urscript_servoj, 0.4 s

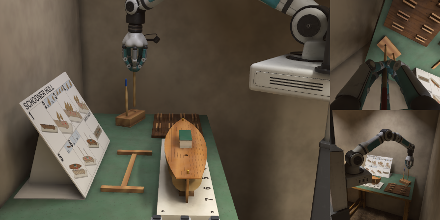R joints -5 53 61 0 62 -92, 763 61 232, 5 0 -100, -12 99 0, 4, tips 0 -9 146, 9 -3 147, 6 8 147, -6 8 146, -9 -3 147. Torso joints 773. Base. Camera -314 1234 517, 59 -76 -28, -79 -61 1
servoj([-0.0857, 0.9329, 1.0700, 0.0015, 1.0880, -1.6091])
rq_move(249)
set_thumb([0.000, -0.009, 0.146])
set_index([0.009, -0.003, 0.147])
set_middle([0.006, 0.008, 0.147])
set_ring([-0.006, 0.008, 0.146])
set_little([-0.009, -0.003, 0.147])
set_torso([0.773])
set_base([0.000, 0.000, 0.0000])

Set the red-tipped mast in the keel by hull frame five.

servoj([-0.1583, 0.7365, 1.2944, -0.0025, 1.0622, -1.5352])
rq_move(238)
set_thumb([0.000, 0.009, 0.135])
set_index([-0.017, 0.006, 0.127])
set_middle([-0.010, -0.014, 0.128])
set_ring([0.009, -0.011, 0.129])
set_little([0.017, 0.006, 0.127])
set_base([0.000, 0.000, -0.0001])
